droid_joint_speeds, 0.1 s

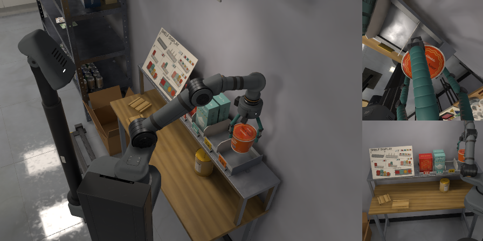R joints -2 64 45 51 -31 101 -125, 438 -405 433, 0 0 -100, 53 -85 0, 117. Torso joints 943. Base. Camera -682 -331 1512, 72 14 -68, 23 -97 4

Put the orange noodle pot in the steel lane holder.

[-0.03, 0.03, 0.13, 0.01, 0.05, -0.14, 0.06, 0.09, 0.000, 0.000, 0.000, 0.00]
